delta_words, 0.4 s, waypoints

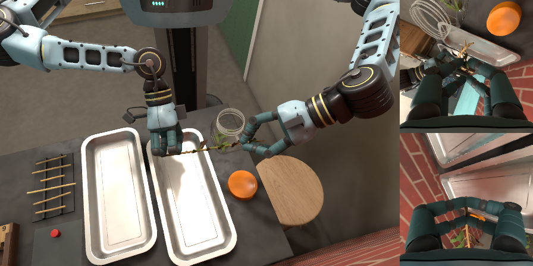R -67 536 253, 17 73 -67, 7 66 74, 0, tips 19 -6 108, 19 6 108, -19 6 108, -19 -6 108. L 107 463 257, -74 67 -5, 38 36 -85, 5, tips 18 9 131, 19 -12 131, -19 -7 131, -19 7 131. Base. Camera 635, 0 86 52, 100 0 0

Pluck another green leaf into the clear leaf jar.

R right 0 tipaway 0t500513489i500481476m500481480r500519479 L left 5 up 8 away 17 close 5t500496498i500506498m500503499r500497499
